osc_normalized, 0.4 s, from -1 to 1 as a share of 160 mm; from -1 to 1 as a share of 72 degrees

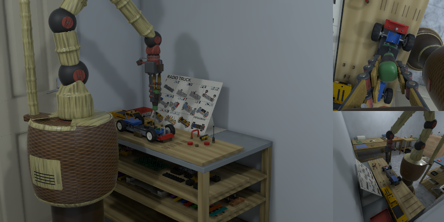R 390 -193 226, -1 -1 -100, -100 0 1, 28. Camera -1469 -1260 697, 85 46 -25, 47 -88 -1

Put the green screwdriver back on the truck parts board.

[-0.001, -0.003, 0.037, -0.001, -0.001, 0.081, 0.99]
